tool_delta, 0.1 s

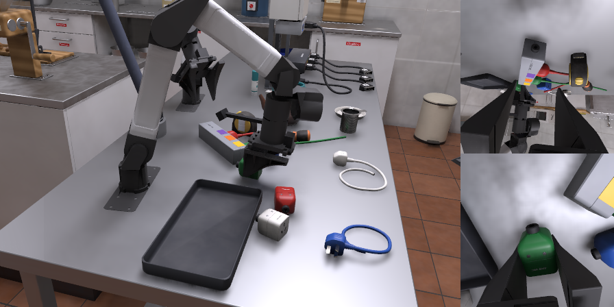R 58 461 849, -8 100 3, 33 -1 94, 41. L -67 381 1121, 39 74 -54, 83 -2 56, 60. Camera 488, 1 45 90, 100 -3 0

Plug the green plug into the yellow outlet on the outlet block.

R491484483500498492490 L496499505497511503500
